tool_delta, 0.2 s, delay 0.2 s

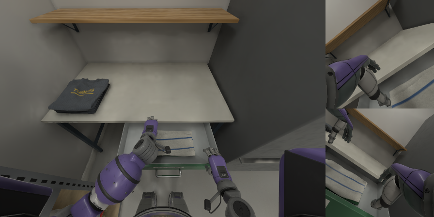R 215 574 138, 0 88 48, 1 -48 88, 58, tips 15 10 125, 21 84 125, 4 81 126, -13 81 122. L -45 546 281, 0 95 31, 0 31 -95, 86, tips 15 4 124, 21 -97 126, 4 -97 125, -13 -97 122. Base. Head 0 52. Camera 1429, 0 78 62, 100 0 0

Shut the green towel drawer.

R492461493492500500485t500508500i500491500m500492500r500492500 L499487494502500500507t500504500i500496500m500495500r500496500 B500500500
